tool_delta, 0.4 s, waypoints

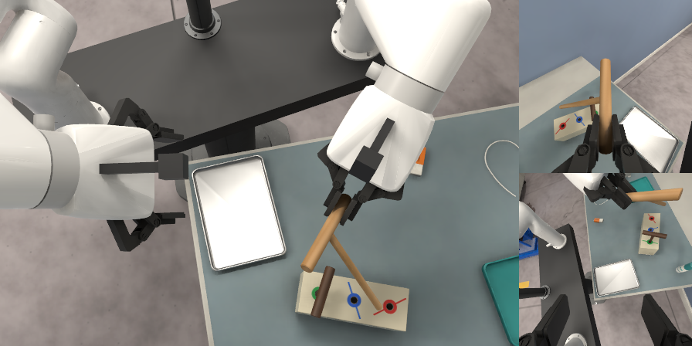R -112 558 170, 58 79 20, 3 22 -97, 89. L 110 597 147, -40 60 -69, -86 2 52, 15. Camera 1698, 0 95 30, 100 0 0

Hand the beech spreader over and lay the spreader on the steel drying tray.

R520501511503510488460 L496522490498499535486
